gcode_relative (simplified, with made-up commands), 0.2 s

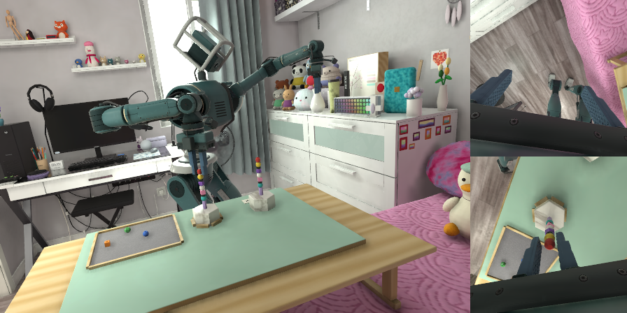R 216 -473 957, 0 0 -100, 99 -13 0, 25. L 517 295 1134, 0 0 -100, 0 -100 0, 110. Base. Camera 649 -1224 1197, -37 90 -24, 93 35 -11

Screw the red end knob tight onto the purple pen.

T1 G91 G1 X0.3 Y-0.1 Z0.1 A0.0 B0.0 C24.8 S24.6
